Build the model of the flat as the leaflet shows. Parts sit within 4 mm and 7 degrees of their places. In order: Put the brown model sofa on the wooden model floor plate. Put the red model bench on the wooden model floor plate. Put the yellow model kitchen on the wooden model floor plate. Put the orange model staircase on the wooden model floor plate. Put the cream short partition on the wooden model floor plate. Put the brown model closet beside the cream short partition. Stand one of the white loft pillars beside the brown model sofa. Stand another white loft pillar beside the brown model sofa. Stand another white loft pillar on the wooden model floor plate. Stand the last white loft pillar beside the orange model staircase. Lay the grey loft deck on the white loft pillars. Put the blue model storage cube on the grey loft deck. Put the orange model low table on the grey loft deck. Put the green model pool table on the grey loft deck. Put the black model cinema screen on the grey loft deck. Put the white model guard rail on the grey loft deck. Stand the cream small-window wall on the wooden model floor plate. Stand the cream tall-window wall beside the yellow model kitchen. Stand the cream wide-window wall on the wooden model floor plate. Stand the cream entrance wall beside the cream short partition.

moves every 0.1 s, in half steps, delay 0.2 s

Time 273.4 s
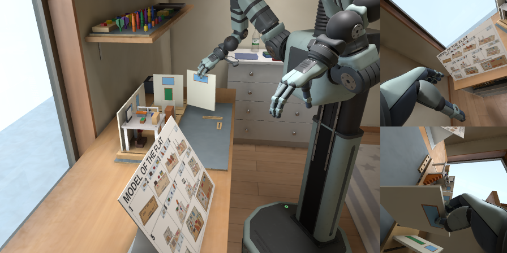C527 R511618611446582522451491414001t512531604i521544605m505546605r492536547e550521610 L558576423501600501594499534081t513510603i518411604m503411605r489410602e596510488

R482494396498440501500
R482496396500446500500
R482498395500452500500
R483498394498456501500
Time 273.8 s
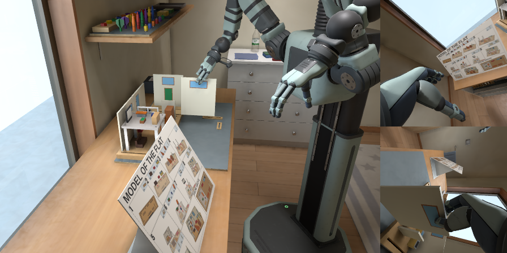C527 R507618588442581497492491401001t512531604i521544605m505546605r492536547e548520604 L557576423501600501594499534081t513510603i518411604m503411605r489410602e596510488

R486496395498462501500
R486496395498466501500
R485496397499472503500
R482496395499474503500
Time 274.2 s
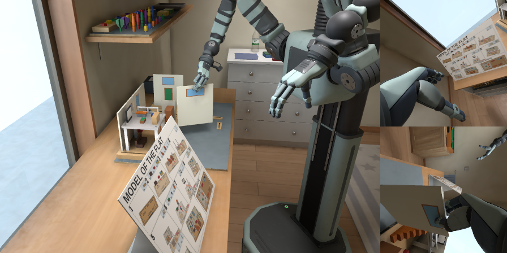C527 R503618564446581479522490403001t512531604i521544605m505546605r492536547e544522592 L557576422501600501594499534081t513510603i518411604m503411605r489410602e596510488

R480498396500478500500e487516432
R477498395500482500500
R471498396498486501500
R466498400498490501500
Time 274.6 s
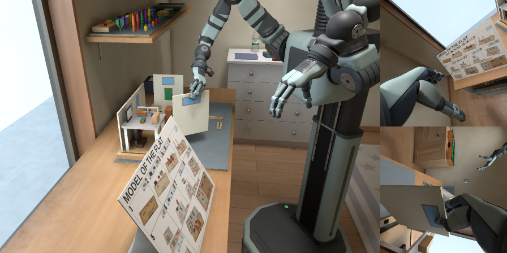C527 R499618540450581470538490408001t512531604i521544605m505546605r492536547e541525578 L558576422501600501594499534081t513510603i518411604m503411605r489410602e596510488

R455498408499498503500
R440498414499506503500e490532446
R426498430499518503500e488536455
R412498451501530502500
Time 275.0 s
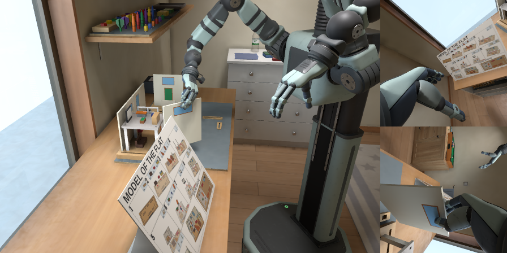C527 R488618519450581469541490409001t512531604i521544605m505546605r492536547e539531567 L558576422501600501594499534081t513510603i518411604m503411605r489410602e596510488

R400498477500538500500t503511497m500495498
R397500497499544503500
R400502516499546503500
R411504524501544502500
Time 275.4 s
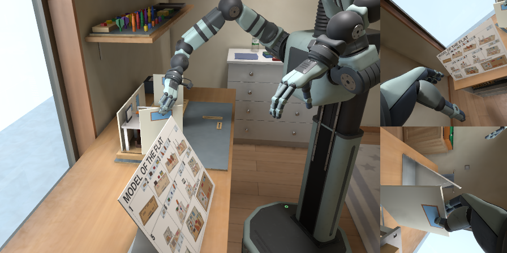C527 R467619512443581483516490402001t513531604i521544605m505546605r492536547e536538562 L558576422501600501594499534081t513510603i518411604m503411605r489410602e596511488

R430508525501536502500
R454512519501526502500
R474508516501516502500
R493502508
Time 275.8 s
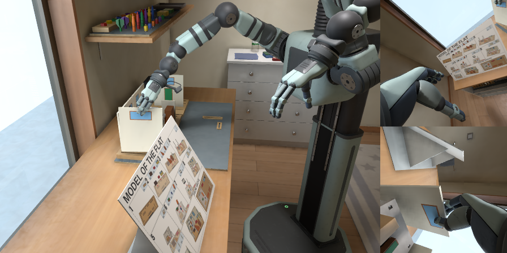C527 R451621516441581499490490401001t513531604i521545605m506546605r492536547e533543561 L558576422501600501594499534081t513510603i518411604m503411605r489410602e596511488

hold
hold
hold
hold
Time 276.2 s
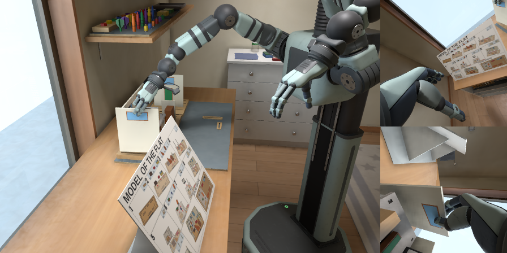C527 R450622517440580500487491401001t513531604i521545605m506546605r492536547e533544561 L558576422501600501594499534081t513510603i518411604m503411605r489410602e596510488

R502500504
R501500506
hold
hold
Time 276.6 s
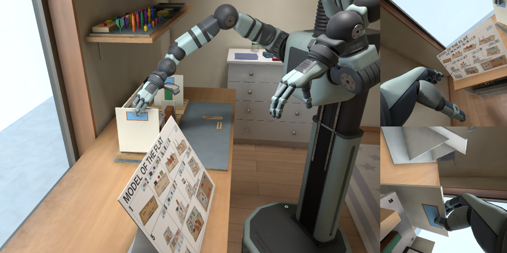C527 R450622518440580500487491401001t513531604i521545605m506546605r492536547e533544561 L558576422501600501594499534081t513510603i518411604m503411605r489410602e596511488

hold
R503498501502504504500
R503500501503510505500
R503500501505512504500
